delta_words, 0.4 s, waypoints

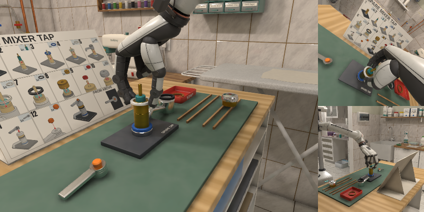R -47 178 537, 1 100 0, -85 1 53, 45, tips 22 33 177, 34 99 178, 9 100 178, -14 61 80, -31 59 72. Camera 296, -1 35 94, 100 2 0

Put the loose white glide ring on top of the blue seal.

R right 1 down 15 tipnear 1 cw 1 close 15t500508499i500495499m500495499r500500500l501499501
